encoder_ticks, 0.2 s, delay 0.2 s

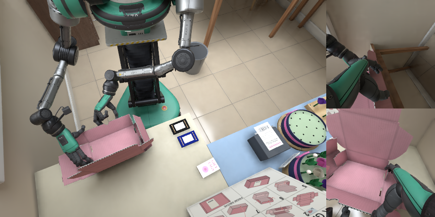R joints 4 21 11 94 55 -71 -14, 462 -279 813, -10 43 -90, 98 19 -2, 96, tips 15 -36 106, 22 129 107, 3 131 108, -12 131 104, -31 125 83. L joints 49 -2 -106 86 -15 -68 30, 354 -191 785, 70 23 -68, -31 95 0, 60, tips 15 -10 125, 24 -85 126, 7 -85 125, -10 -40 66, -21 -39 60. Torso joints 310. Base. Camera 715 7 1605, -43 8 -90, 17 99 1
2094,2291,2178,3119,2677,1236,1890,96,15,-36,106,22,129,107,3,131,108,-12,131,104,-31,125,83,2602,2023,844,3025,1882,1270,2391,60,15,-10,125,24,-85,126,7,-85,125,-10,-40,66,-21,-39,60,310,0,0,2048

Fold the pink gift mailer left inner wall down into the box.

2094,2288,2175,3113,2670,1240,1894,96,15,-36,106,19,129,107,6,129,109,-13,130,105,-31,125,83,2620,2041,856,3044,1894,1280,2375,60,15,-10,124,24,-85,126,7,-85,125,-10,-40,66,-21,-40,59,310,0,0,2048
